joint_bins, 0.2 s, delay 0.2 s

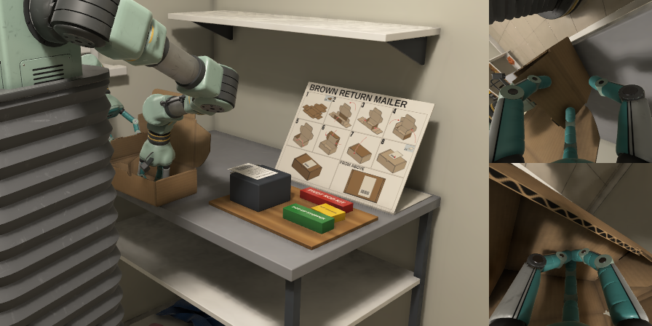R joints 62 12 -98 77 79 -66 14, 499 30 16, 13 24 -96, 21 94 26, 0, tips 0 -4 144, 5 5 145, -5 4 146. L joints 39 21 -19 71 106 -125 -42, 535 175 107, -8 -53 -84, 20 82 -54, 67, tips 0 41 147, 36 -22 147, -36 -21 147. Torso joints 456. Base. Camera -701 -956 592, 82 48 -31, 51 -86 1

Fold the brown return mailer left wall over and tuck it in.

128 128 128 128 128 128 128 44 128 128 128 128 128 128 128 128 128 124 122 132 129 122 128 128 119 128 128 128 128 128 128 128 128 128 128 128 128 128
